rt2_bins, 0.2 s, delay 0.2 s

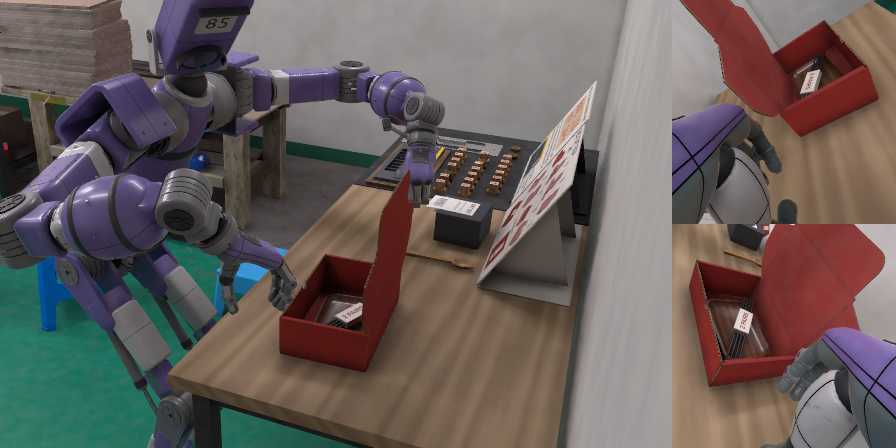R 469 -359 173, 0 0 -100, 59 80 0, 52, tips 15 14 124, 21 80 125, 4 80 125, -13 81 122. L 533 183 130, 1 -2 -100, -33 95 -2, 16, tips 17 -25 106, 17 -69 107, 6 -44 75, -10 -40 66. Base. Camera 971 -1167 764, -37 82 -43, 90 43 4

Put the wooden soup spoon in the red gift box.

0 128 128 128 128 128 128 117 128 128 128 128 128 128 128 128 128 128 128 128 152 139 107 129 129 106 212 128 128 128 128 128 128 128 128 128 128 128 128 128 128 128
